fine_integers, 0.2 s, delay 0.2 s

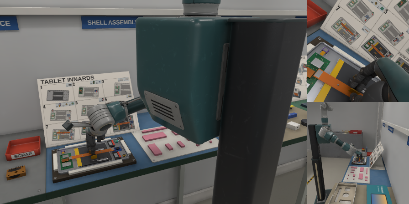R 489 80 33, 11 3 -99, 96 -28 9, 7, tips 15 36 124, 24 58 126, 7 58 125, -10 42 56, -22 41 51. Base. Camera -290 382 530, 74 -57 -35, -61 -79 0
48924,7951,3265,24761,18591,1568,670,1494,3614,12384,2403,5760,12589,671,5809,12504,-985,4246,5648,-2200,4118,5125,0,0,0

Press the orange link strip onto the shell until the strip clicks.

48894,7920,3525,24765,18592,1555,1204,1502,3428,12381,2411,6076,12524,671,5988,12509,-978,4133,6407,-2110,3962,5587,-6,-8,-1
